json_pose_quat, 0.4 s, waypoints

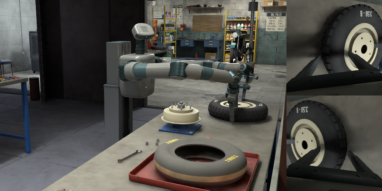R 741 -81 815, 0 41 -91, 0 -91 -41, 118. L 740 210 814, 0 -41 -91, 0 -91 41, 118. Base. Camera 1076 -2225 1354, -40 89 -20, 91 41 0
{"right": {"position": [0.741, -0.081, 0.815], "rotation": [0.210, -0.978, 0.002, -0.001], "gripper": 0.118}, "left": {"position": [0.740, 0.210, 0.814], "rotation": [0.208, 0.978, 0.000, 0.000], "gripper": 0.118}, "base": [0.000, 0.000, 0.000]}

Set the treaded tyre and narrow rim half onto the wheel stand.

{"right": {"position": [0.741, -0.079, 0.815], "rotation": [0.210, -0.978, 0.002, -0.002], "gripper": 0.078}, "left": {"position": [0.740, 0.208, 0.813], "gripper": 0.078}}
